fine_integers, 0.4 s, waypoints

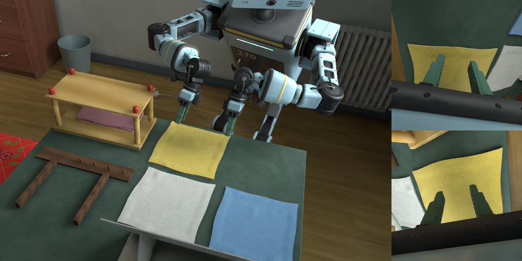R 641 -90 84, 43 -8 -90, -89 -20 -40, 45. L 600 101 85, 40 5 -91, 90 19 40, 43. Base. Camera 1614 472 981, -68 -34 -65, -50 86 7
64125,-8950,8359,-22020,18381,-5700,4521,60012,10127,8473,17887,21827,4299,4257,0,0,0

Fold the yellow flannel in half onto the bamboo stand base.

67186,-9226,7247,-23817,19499,-3772,5021,63179,9786,7296,18911,23129,1969,4757,0,-23,1
